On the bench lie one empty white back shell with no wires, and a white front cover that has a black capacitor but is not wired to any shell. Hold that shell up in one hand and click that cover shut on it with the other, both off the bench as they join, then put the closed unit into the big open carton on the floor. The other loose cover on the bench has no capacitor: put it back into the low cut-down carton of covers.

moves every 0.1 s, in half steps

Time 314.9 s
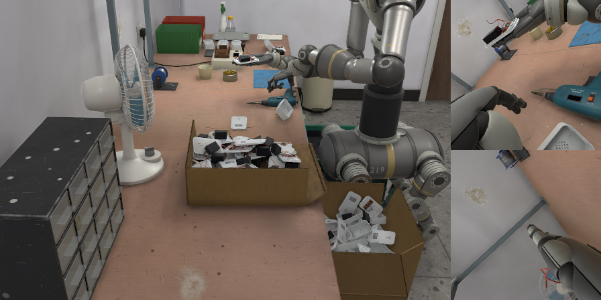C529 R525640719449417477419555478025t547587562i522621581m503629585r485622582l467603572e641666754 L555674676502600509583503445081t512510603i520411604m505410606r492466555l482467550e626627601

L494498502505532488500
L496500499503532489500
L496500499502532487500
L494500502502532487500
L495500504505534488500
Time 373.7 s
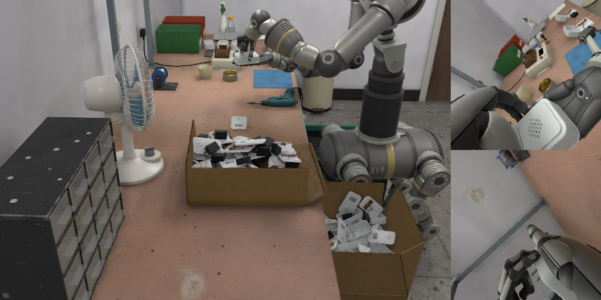C529 R525641719449417477419555478024t547587562i522620582m503629585r485622581l466604570e641666754 L522649713486599507533511406049t513494604i521432605m506432605r492464547l481465543e589634641

Rl500499499 L499504498502498499500
Ri500501499l500499499 L499504498501498497500
Ri500499502r500500501l500499501 L499504498501500497500
Ri500499502r500499502 L499506498501500497500
Ri500500501m501499501
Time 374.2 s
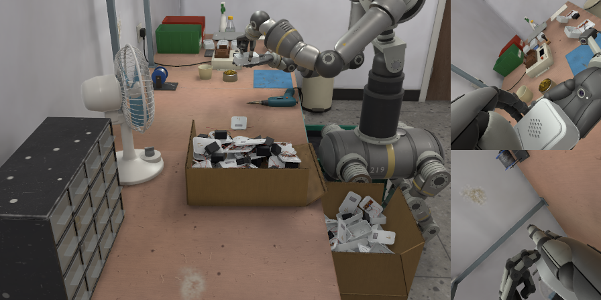C529 R525641719449417477420555478025t547587562i522620582m503629585r485623581l466604568e641666754 L522649713488599508534512407049t513494604i521432605m506432605r492464547l481465543e589634641

Rl500499502
Rr501498502l500499503 L500504500
Rm501499502
Ri500501499l500498503
Rl500498502
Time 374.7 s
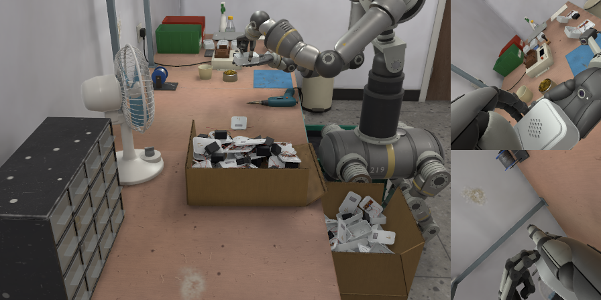C529 R525641719449417477420555478025t547587562i523621581m504629586r485622581l466604570e641666754 L522649713488599508534512407049t513494604i521432605m506432605r492464547l481465543e589634641

Rl500498502 L500510500
Ri500501499m500498502l500498502 L500516500
Rr500498502 L500518500
Rm500499501 L500520500
Rm500499501l500496504 L500520500
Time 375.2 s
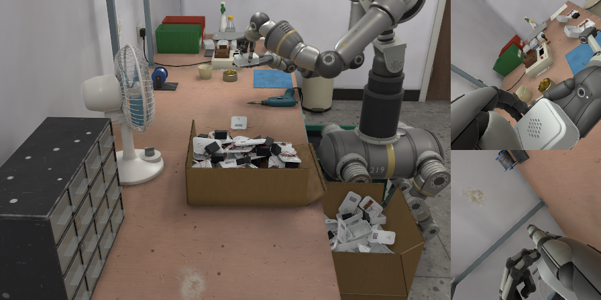C529 R525642719449417477420556479026t547587562i523622580m504630585r485623580l466605569e641666754 L522650713488599508534512407049t513494604i521432605m506432605r492464547l481465543e590635641

Rm500499501l500496505 L500520500
Rr500497504 L500522500
Rm500498503 L500524500
Rm500497504r500496505l500496505 L502524499
Rm500496504
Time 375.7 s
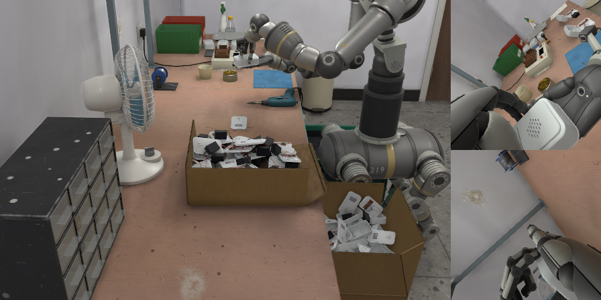C529 R525642719449418476420556479026t547587562i523622580m504631583r485624579l466606568e641666754 L522651714488599508534512407049t513494604i521432605m506432605r492464547l481465543e590635641

Rm500496504r500495506l500495506 L501524497
Rm500496504l500494507
L499524498499500498500
Rm500496505l500493508
Rr500494506
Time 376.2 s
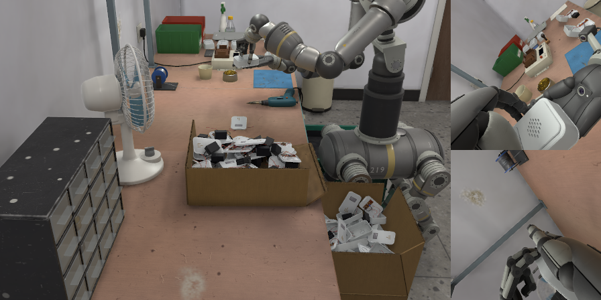C529 R525643719448418476420556480026t547587562i523622580m504630584r485624580l466605569e642666755 L522652714488599509533512407049t513494604i521432605m506432604r492464547l481465543e590635641

Rm499495506
Rr500493507l501492509 L501524497
Rm499495505r500493507 L502528499
Rm500495505r500493507l501492508 L500534500
Rr500493507 L499538498
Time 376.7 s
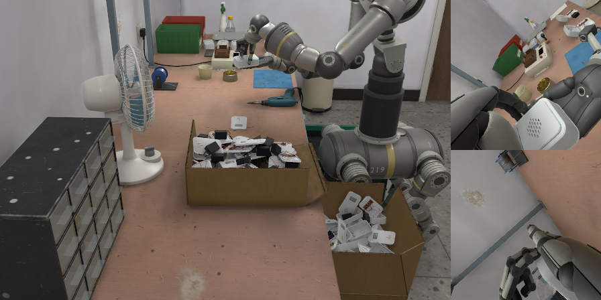C529 R525643720448418475420557480026t547587562i523622580m504629585r485622581l467605570e642666755 L522652714488599509533512407049t513494604i521432605m506432604r492464547l481465543e590636641

Rr500493508l500491508 L501540497m499520494
Rm499495506 L501540497
Rm499494506 L501540497
Rm499494507l500492509 L501542497
Rm500493507l500491509 L501544497
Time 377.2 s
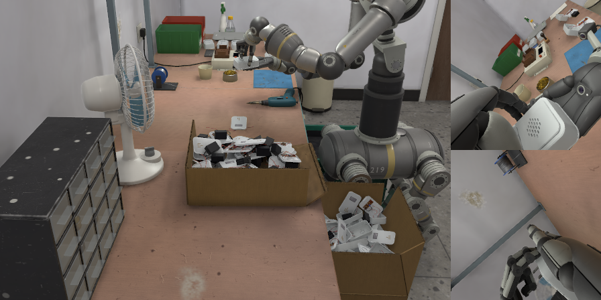C529 R525645720447419475420557481026t547587562i523622580m504631584r485624580l466605569e642666755 L522654714487599509533513407049t513494604i521432605m506432604r492464547l481465543e591636641

L501544497
Rm500492508r500490510l501489511 L501544497
Rl501490510 L501544497
L501546497
Rr500489511l500490511 L501546497
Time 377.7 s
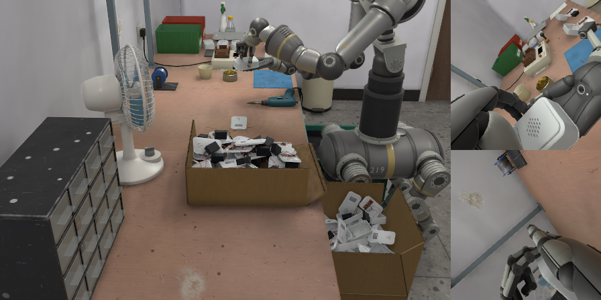C529 R525645720447419475421558481026t547587562i523622580m504630584r485623580l466605569e642666755 L522655714487599509533513407049t513495604i521433605m506433604r492464547l481465543e591637642

Rm499492509l500489511 L501546497
Ri500499501l501488512 L501546497
Rr500488512l501487512 L501548497
Rm500491510
Ri500499501m500490510r500488512l501487512 L503548497
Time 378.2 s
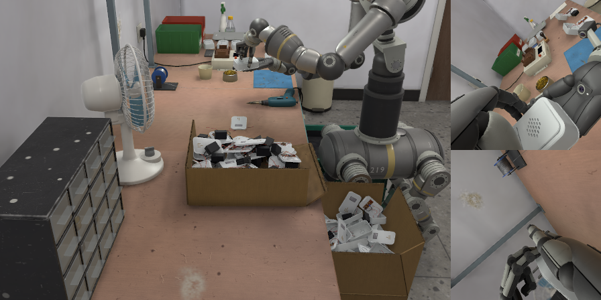C529 R525646720447419474421558481026t547587562i523621581m504630584r485623580l466605570e642666755 L521655714487599509533513407049t513495604i521433605m506433604r492464547l481465543e591637642

Rr500487512l501486513
Rm500491509r500487512 L501548496
Rm500491509r500487512 L501548496
Rm500491509l501486513
hold
Rr500487512l501485513
hold
Rm500490510 L505548496
Rl501485513 L508548498
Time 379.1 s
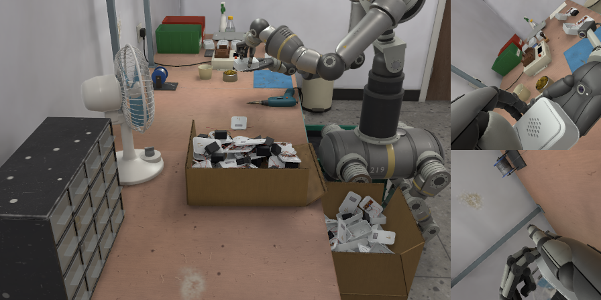C529 R525646720447419474421558482024t547587562i523620582m503629586r485622582l466604571e642666755 L522656714487599509533513407049t513495604i521433605m506433604r492464547l481465543e591637642

Rl501485513 L510548497
Rr501487512l501485513 L510548497
Rm500491508 L510548497
Rm500492508r501488511 L512550498
Rl502485512 L512550498
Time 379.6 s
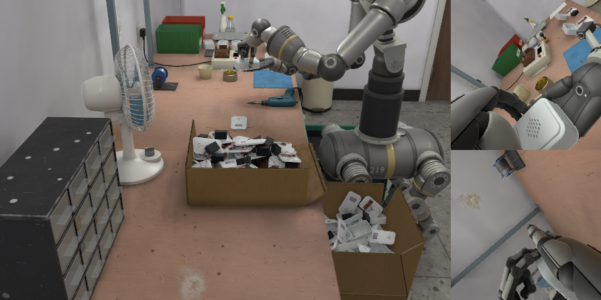C529 R525646720446420474421559481024t547587562i523620582m503627587r485621583l466603572e643666755 L523656714486599509534513407049t512495604i520433605m506433604r492464547l481465543e592638641

Rm500493507r501489510 L514550498
Rm500493506 L514550498
Rr501490509 L514552498
Rm500495505r501491509
Rr501491508l502486511
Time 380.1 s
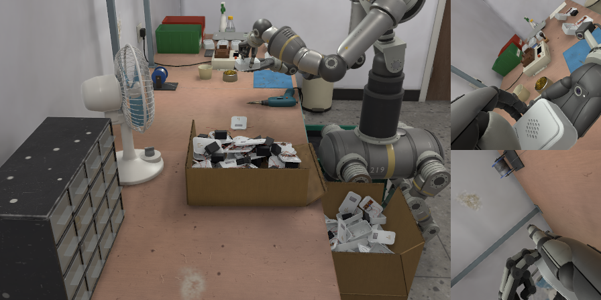C529 R525647720446420474422559481024t547587562i523620582m503627587r485621583l466603572e643666756 L524656714486599509534513407049t511494604i520433605m506432604r492463547l481465543e593638641

hold
Rm500495505l502486512
Rm500496504r501491508
Rr501492508
Rm500496504l502486512
L512550498
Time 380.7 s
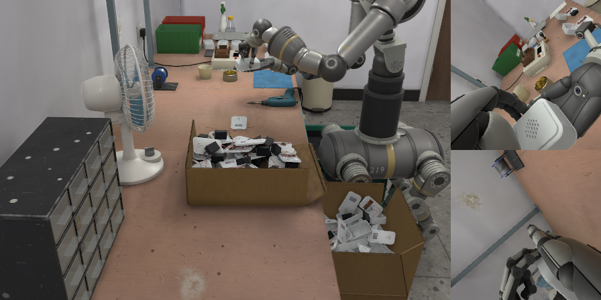C529 R525647720446420474422559481024t547587562i523620582m504628586r485621582l466603571e643666756 L524656714486599509534513407049t510494604i520432605m505432604r492463547l481465543e593638641

Rm500496504r500491508 L500502500500500500500
Rr500492508 L504516499499500498500
Rr500493507 L508546498498502494500
Rm500498502r500494506 L510548497
Rm500498502l502487511 L505528496
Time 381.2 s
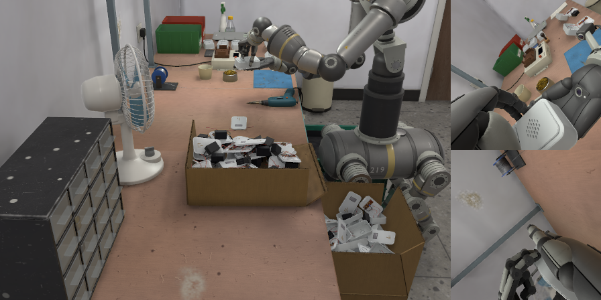C529 R525645720447419474421558481024t547587562i523620582m504627588r485620584l467602572e643666755 L523654714486599509534513407049t511494604i520432605m506432604r492463547l481465543e592637641

Rm500499501l502488510 L503518495498502494500
Rr500493506 L501514496
Rm499499501 L499514496
Rr500494505 L499510496
Rm499500500r500495504l501489509 L499504496
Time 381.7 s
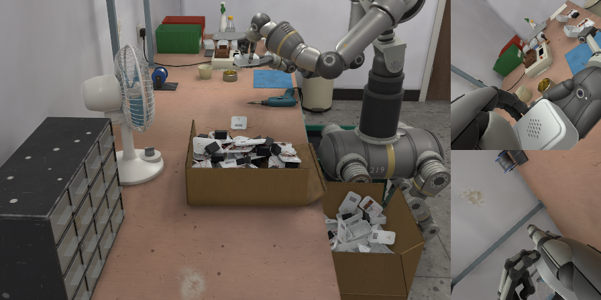C529 R525642719448418476420557480024t547587562i523620582m504627588r485619584l467602573e642666755 L523650714487599508534512407049t511494604i520432605m506432604r492464547l481465543e590635641

Rm500501499 L499502496
Rm500502498r500497503
Rr500498502 L499512498
Rr500499502l502491508
Rl502492507
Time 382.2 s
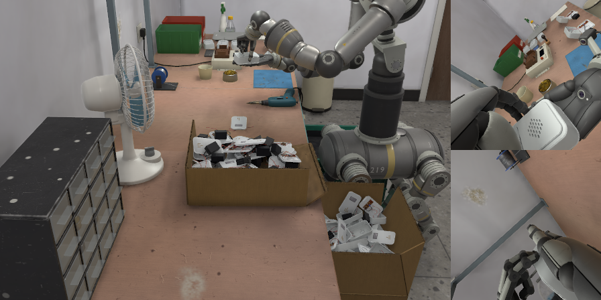C529 R525641719449417476420555479024t547587562i523620582m503628586r485619585l466601574e641666754 L522649713488599508533512406049t512494604i521432605m506432604r492464547l481465543e589634641

Rr500499501
Rr500498502l501493507
Rl501493506
Rr500499500l501493506 L501510497
Rr500499500l502493507 L501508497
Rr500501499l502494506 L499506498
Rr501499501l502494505 L499504498
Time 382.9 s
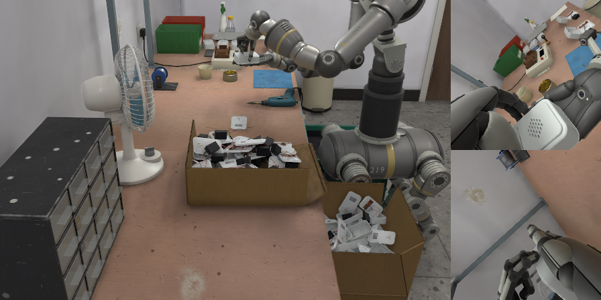C529 R525641719449417477419555479024t547587562i523620582m503628586r485620584l467602574e641666754 L522648713488599508533512406049t512494604i521432605m506432604r492464547l481465543e589634641

Rr500501499l501493506 L502502499
Rr500502498l501494505 L502502499
Rl501495504 L501502497
Rl501496504
Rl501496504
hold
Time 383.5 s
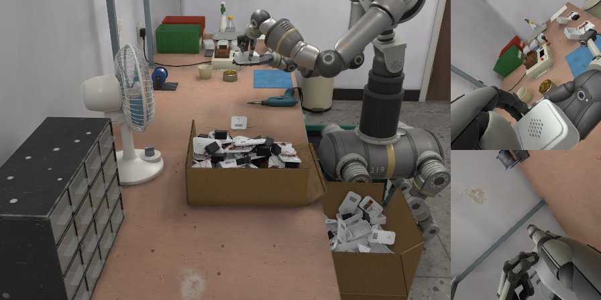C529 R525641719449417477420555478024t547587562i523620582m503628586r485622582l467601574e641666754 L523648713488599508533512406049t512494604i521432605m506432604r492464547l481465543e589634641

Rl501497503
Rl501498502 L500502500t502466493i498515498m499516496
Lt500488500i499505500m500506500
Rl501499502 Lt500501500i500499500m500500501
Rl501499501 Lm500499500
Li500499500
Rl500499501 Lt501500500m500500499
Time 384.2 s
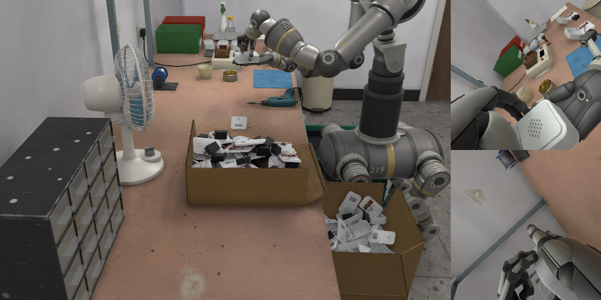C529 R525641719449417477420555478024t547587562i523620582m503628586r485622582l467601574e641666754 L523648713488599508533512406054t512496604i520430605m506430605r492464547l481465543e589634641

Lt500502500i500497500m500498500
Rl500500499 Lt501506500i500494500m500493500r500501502l500500501
Rl500500499 Lt501507499i500491500m500490500r500502504l501502503
Rl501500498 Lt501505500i500492500m499491500r500502507l501501504
Rl501501498 Lt500501500i500496500m499496500r500501506l500501502
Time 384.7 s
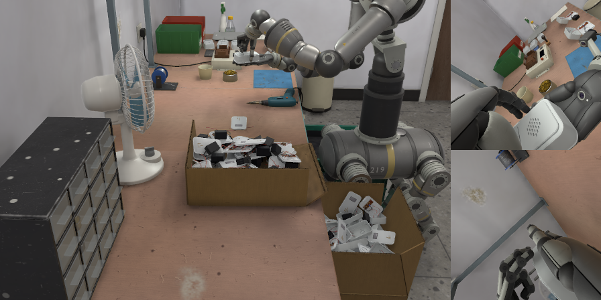C529 R525641719449417477420555478025t547587562i523620582m503629586r485622582l467601575e641666754 L523648713488599508533512406070t513503604i520421605m506420605r492466551l482467546e589634641

Rl501501497 Lt500499501r499500506l500500501
Rl500501497 Lm500501500r499500506l500500501
Rl500501496 Lt500499500
Rm501499501 Lt500499500r500501503l500500501
Rl500499500 Lr500500502l500500501
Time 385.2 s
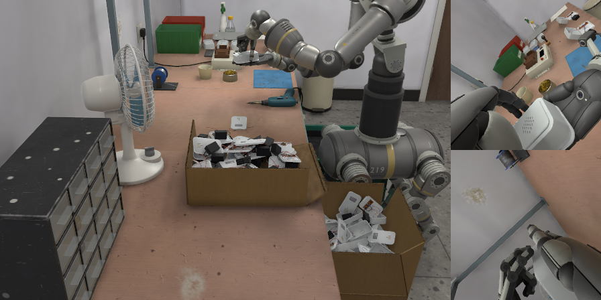C529 R525640719449417478420555478025t547587562i523620581m503629585r485622582l467602572e641666754 L523648713488599508533512406069t513502604i520420605m505420605r491466559l482467548e589634641

Rl499500500 Lr500500501l500500501
Rl499501500 Lr500499498l500500501
Rl499500500 Lr501500496l501500501
Rl500500501
Rl500500501 Lr500500498
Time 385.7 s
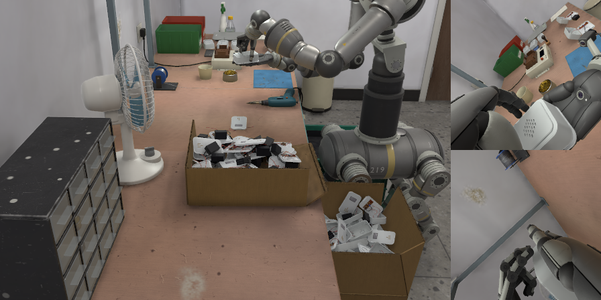C529 R525640719449417478419555478025t547587562i523620581m504629586r485622582l466603572e641666754 L523648713488599508533512407069t513502604i520420605m505420605r492466557l482467549e589634641

Lr500500499l500500501
Rl500501500
Rm499500500l500501499
hold
hold
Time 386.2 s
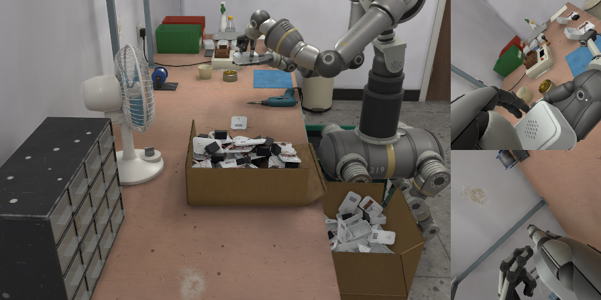C529 R525640719449417478420555478025t547587562i523620581m504629586r485622582l466604571e641666754 L523648713488599508533512407069t513502604i520420605m505420605r492466556l482467550e589634641

L502500499
L504500501497500499500
L509500503495500497500
L513498508493502498500
L513498508491502499500
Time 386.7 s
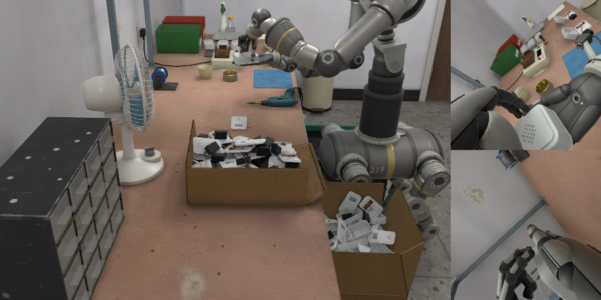C529 R525640719449417478420555478025t547587562i523620581m503629586r485622582l466604571e641666754 L525648714489599505533508406069t513502604i520420605m505420605r492466556l482467550e589634641

L513498508491500499500
L511498507495500497500
Rl500499500 L508500504497502499500
hold
Rl500500499
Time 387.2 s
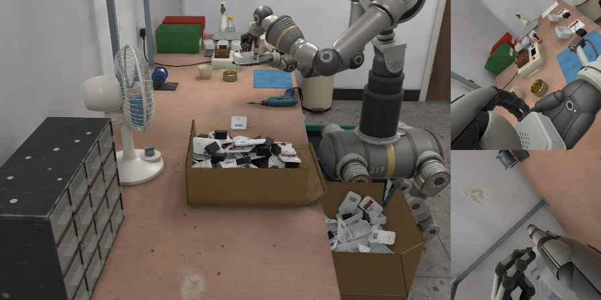C529 R525640719449417478420555478025t547587562i523620581m503629586r485622582l466603571e641666754 L527648715491600501532504405069t513502604i520420605m505420605r492466556l482467550e588633642

Rl500499500 L501500502t500498500i499502500m500502500
Rl500497502 Lt500495500i499505500m500505500
Rl500499501 Lt500495500i500506500m500505500
Rl500500501 Lt500495500i500506500m500505500
Lt500495500i500506500m500505500
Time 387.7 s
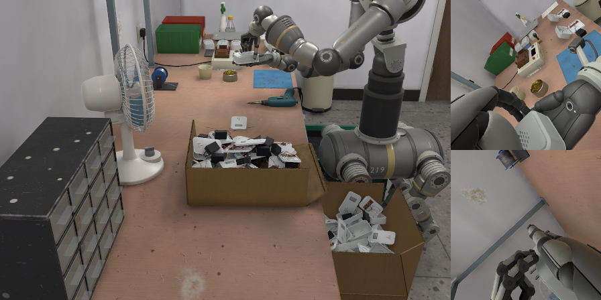C529 R525640719449417478420555478025t547587562i523620581m503629585r485622582l466603571e641666754 L527648715491600501532504405059t513497604i520426605m505425605r492466556l482467550e588633642

Rl500499501 Lt500499500i500506500m500505500
Rl500501500 Li500505500m500505500
Rl500501500 Li500500501m500505500
Li500499500m500505500
Lt500495500i500502500m500501500
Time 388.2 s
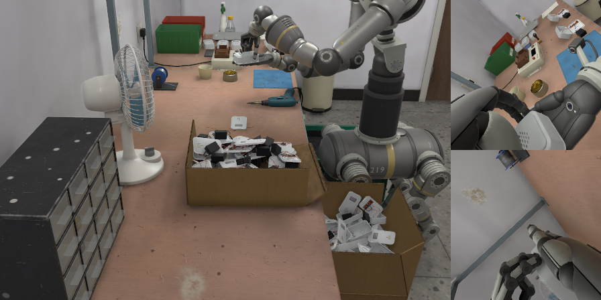C529 R525640719449417478420555478025t547587562i523620581m503629585r485622582l466604571e641666754 L527648715491600501532504405054t513497604i520430606m505432605r492466556l482467550e588633642

Lt501478499i499511499m500508499r500500498l500500499
Lt502462493i499518497m500515496l500500498
Lt503457489i498521496m499520494r500500497l501500498
Ll501500498
Lt503458487i498523495m499522493r500500498l501500498
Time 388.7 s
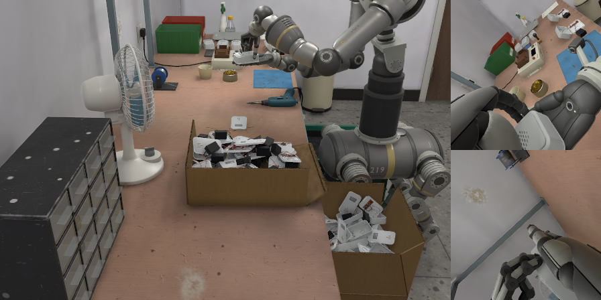C529 R525640719449417478420555478025t547587562i523620581m503629585r485622582l466604571e641666754 L527648715491600501532504405048t513493605i519432605m505432605r492466553l482467548e588633642

Rl501498502 Lr500500498l500500498
Rl500499500 Lr500500498l500500498
Rl500499501
Rl500501499 Lr500500498l500500498
hold
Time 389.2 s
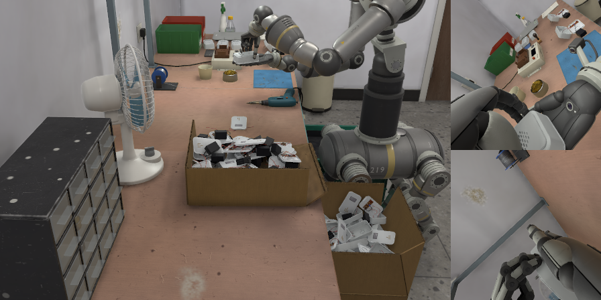C529 R525640719449417477419555478025t547587562i523620581m503629585r485622582l467603572e641666754 L527648715491600501532504405049t513494605i519432605m505432605r492466550l482467545e588633642

L502502499499500503500
L502502499499500504500r500499498l500499499
L502502499501500504500
L502502499501500504500
L502502499499500504500
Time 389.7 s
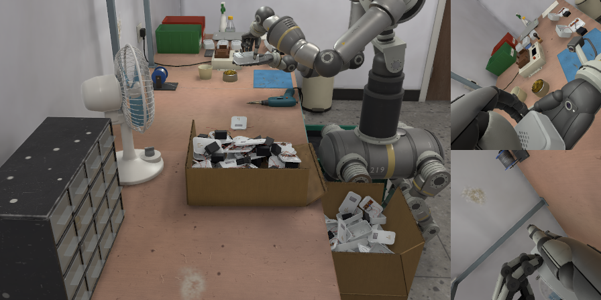C529 R525641719449417478420555478025t547587562i523620581m503629585r485622582l467604571e641666754 L527648715487599501532505405049t513494605i519432605m505432605r492465548l482466543e589634641

L502502499499500504500r499499499l500499499
L502504499502500506500
L502504499502500506500
L504504499501500504500
Rl499499500 L502504499501500504500
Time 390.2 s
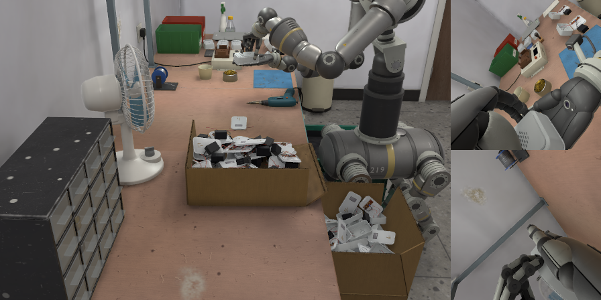C529 R525641719449417477420555478025t547587562i523620581m503629585r485622582l467604571e641666754 L528648715483598502532507405049t512494605i519432605m505432605r491465547l482465543e591635640

L502502499
Rl500498501 L502502499499500503500
Rl500499501
Rl500499502
Rl500501500
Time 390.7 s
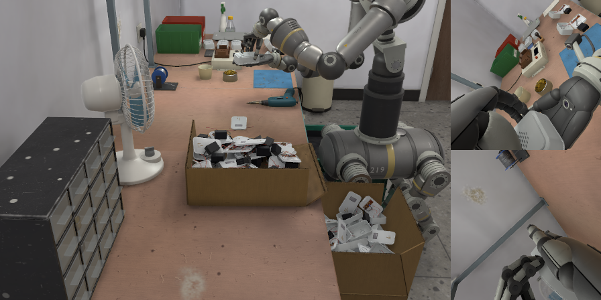C529 R525641719449417477419555478025t547587562i523620581m503629585r485622582l466603571e641666754 L528648715481598502532508405049t512494605i519432605m505432605r491465547l482465543e591636639

Rl500500501
Rl501498502 L500504500
Rl501499501 L500508500
L501514502
Rl500498502 L503518501
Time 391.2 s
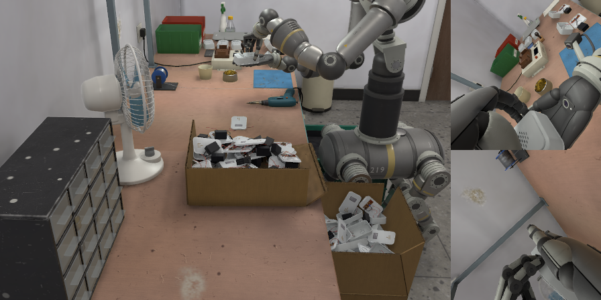C529 R525641719449417477420555478025t547587562i523620581m503629585r485622581l467604570e641666754 L528649715481598502532508406049t512494605i519432605m505432605r491465547l482465543e591636639

L503520501
L503522501
L503526501
Rm501500501r500499501 L502528499
L502532499
